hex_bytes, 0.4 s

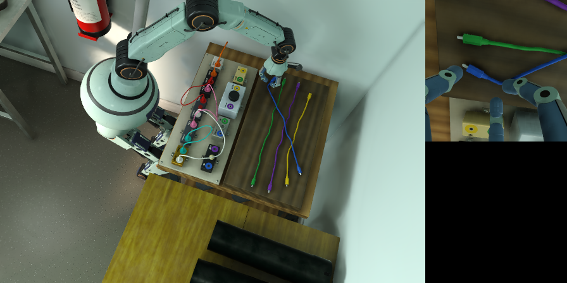R 345 1328 922, 1 100 1, -63 2 -77, 44, tips 0 -55 147, 15 9 147, -15 9 147. Base. Camera 2196, 7 90 43, 100 -8 0

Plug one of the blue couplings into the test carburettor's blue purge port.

7F27F689A800800820B05800800800800800800800800800800800800
